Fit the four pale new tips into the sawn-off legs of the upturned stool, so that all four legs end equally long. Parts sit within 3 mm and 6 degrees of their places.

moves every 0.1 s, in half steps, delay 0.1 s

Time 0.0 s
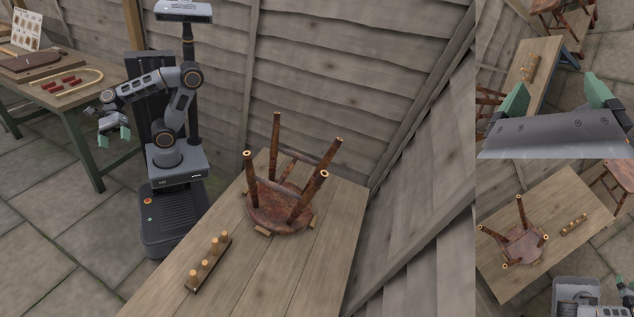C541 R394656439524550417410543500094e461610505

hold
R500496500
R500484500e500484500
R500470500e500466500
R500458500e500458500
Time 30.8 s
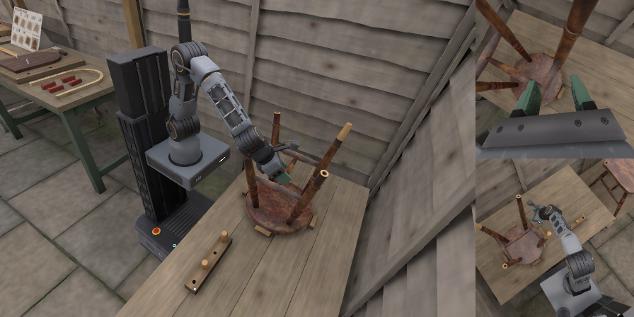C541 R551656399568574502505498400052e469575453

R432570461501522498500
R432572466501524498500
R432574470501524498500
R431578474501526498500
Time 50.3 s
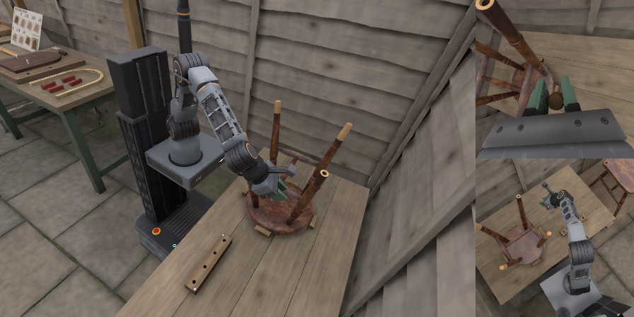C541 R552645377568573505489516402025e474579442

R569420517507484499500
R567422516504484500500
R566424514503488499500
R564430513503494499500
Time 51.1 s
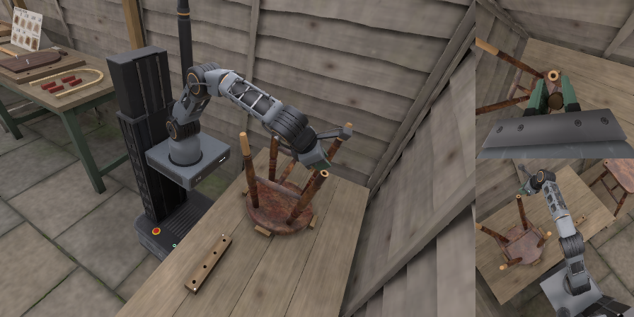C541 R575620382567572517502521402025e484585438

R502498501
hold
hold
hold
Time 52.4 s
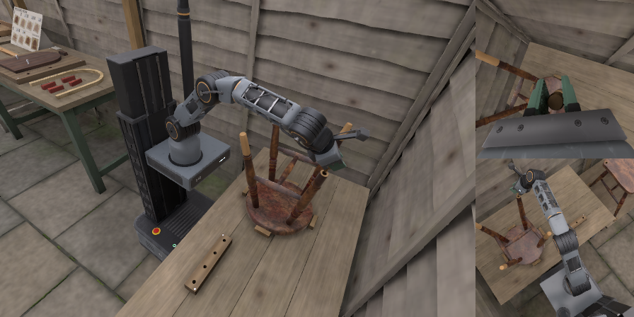C541 R587622384567572517502521402025e492590435

R501514503
R501514503
R498516504
R498516504
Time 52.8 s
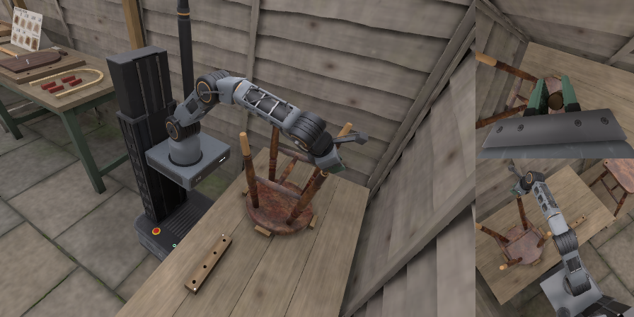C541 R587626385567572517502521402025e492590436

R499510502
hold
hold
hold
R499510502
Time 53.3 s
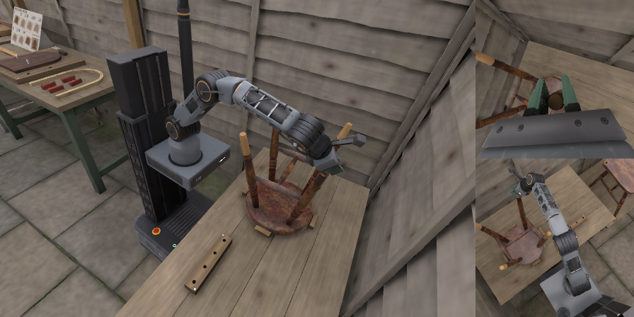C541 R587627386567572517502521402025e492590436

R498520504
R500522504
R498518504
R499510502
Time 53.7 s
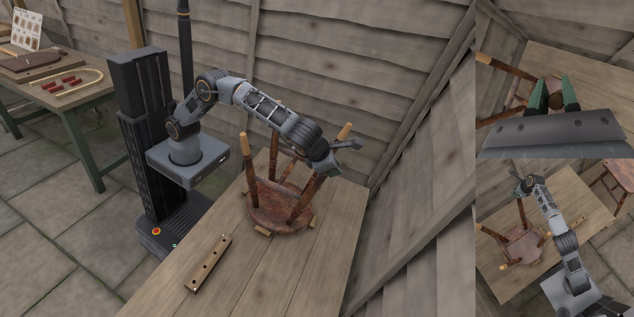C541 R587631386567572517502521402025e491589436

hold
hold
R500502500499500502527
hold
R500500500
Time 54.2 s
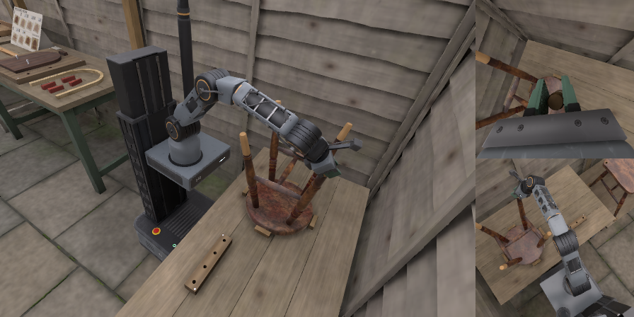C541 R587632387567573516502520402025e491589437

hold
hold
hold
hold
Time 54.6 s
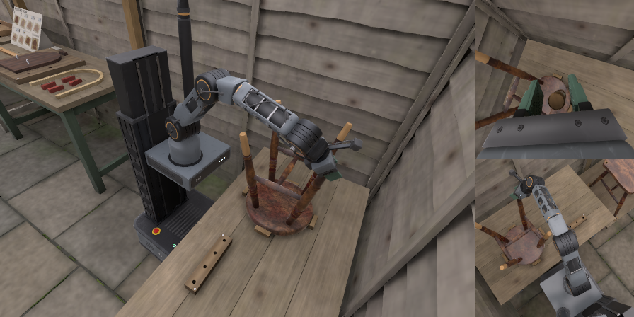C541 R587632387567573516502520402050e491589437

hold
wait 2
R493486497
R481472494
R466454493
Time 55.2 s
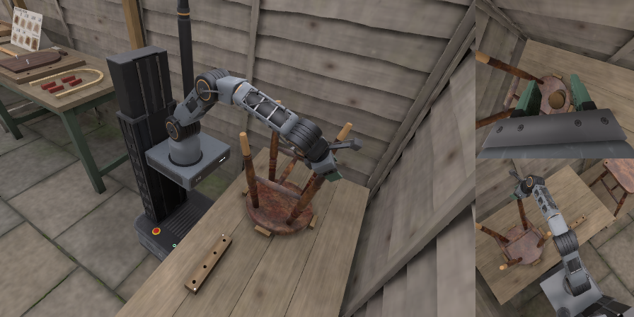C541 R586631386567573516502520402052e491589437

R455440493
R446432495500498500500
R442432498
R444438501
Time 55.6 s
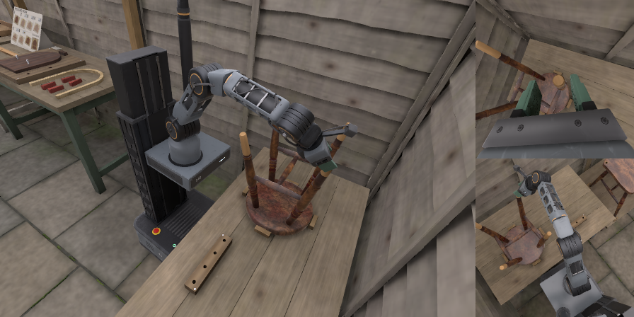C541 R575616385567573517503520402052e483584440

R446446506
R458462507502502501500
R474478505
R490492503
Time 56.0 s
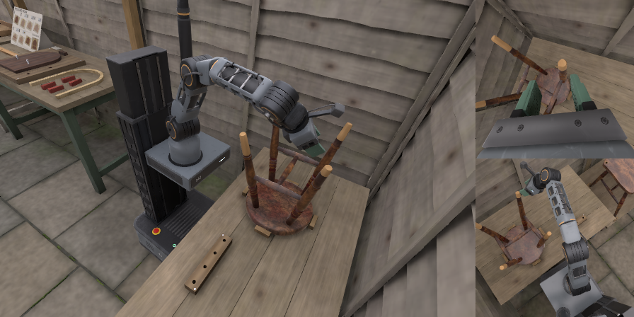C541 R566606386567572517502521402052e478581443

R497498501
hold
hold
hold
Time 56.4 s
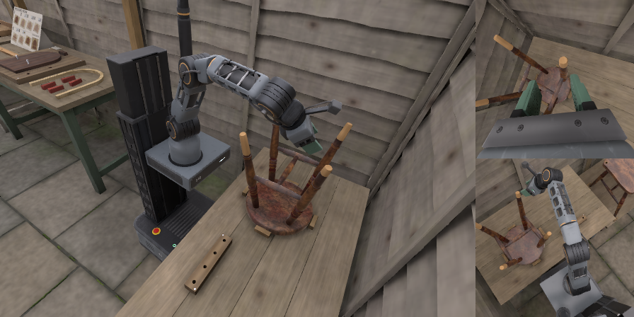C541 R564605386567573517502521402052e477580443

hold
hold
hold
hold
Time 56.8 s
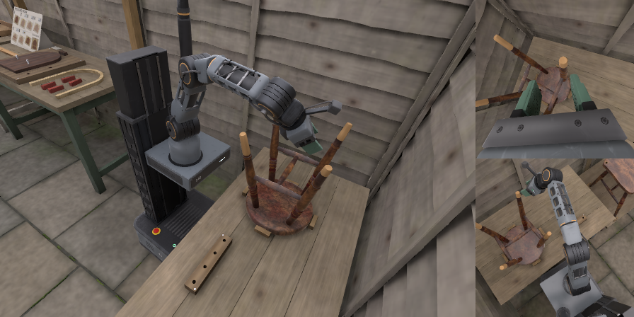C541 R564605386567573517502521402052e477580443

hold
hold
hold
hold
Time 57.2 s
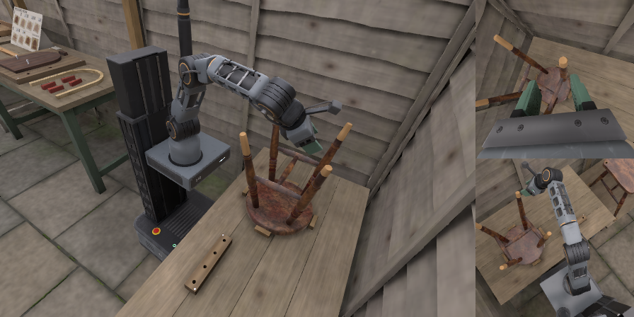C541 R564605386567573517502521402052e477580443

done
